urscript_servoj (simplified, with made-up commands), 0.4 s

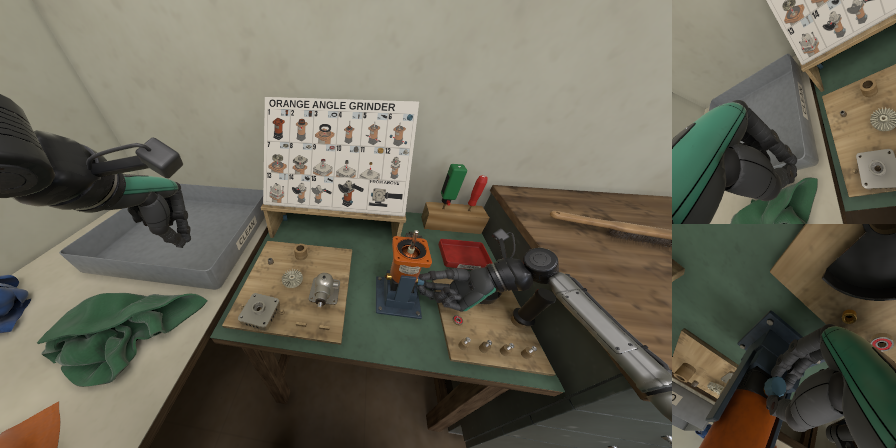R joints 17 46 -10 93 97 -79 101, 479 -207 68, 11 99 -1, 4 -1 -100, 15, tips 15 29 124, 24 62 125, 5 57 124, -10 43 56, -22 42 51. L joints 78 81 -51 137 69 -87 61, 426 254 263, 1 0 -100, -99 -12 -1, 0, tips 14 -39 123, 19 -50 125, 7 -44 68, -10 -41 61, -22 -40 55. Torso joints 227. Base. Head 0 31. Camera 153 0 518, 77 0 -64, 0 -100 0
right: servoj([0.2917, 0.8008, -0.1672, 1.6263, 1.6971, -1.3777, 1.7560])
right: rq_move(216)
right: set_thumb([0.015, 0.029, 0.124])
right: set_index([0.024, 0.062, 0.125])
right: set_middle([0.005, 0.057, 0.124])
right: set_ring([-0.010, 0.043, 0.056])
right: set_little([-0.022, 0.042, 0.051])
left: servoj([1.3556, 1.4083, -0.8902, 2.3954, 1.1999, -1.5149, 1.0565])
left: rq_move(255)
left: set_thumb([0.014, -0.039, 0.123])
left: set_index([0.019, -0.050, 0.125])
left: set_middle([0.007, -0.044, 0.068])
left: set_ring([-0.010, -0.041, 0.061])
left: set_little([-0.022, -0.040, 0.055])
set_torso([0.227])
set_base([0.000, 0.000, 0.0000])
set_head([0.0002, 0.5489])

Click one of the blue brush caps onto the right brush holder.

right: servoj([0.2920, 0.8003, -0.1681, 1.6265, 1.6962, -1.3776, 1.7565])
right: rq_move(198)
right: set_thumb([0.015, 0.026, 0.125])
right: set_index([0.024, 0.066, 0.125])
right: set_middle([0.005, 0.060, 0.124])
right: set_little([-0.021, 0.041, 0.052])
left: set_thumb([0.014, -0.042, 0.122])
left: set_index([0.018, -0.051, 0.125])
left: set_little([-0.021, -0.040, 0.055])
set_base([0.000, 0.000, -0.0004])
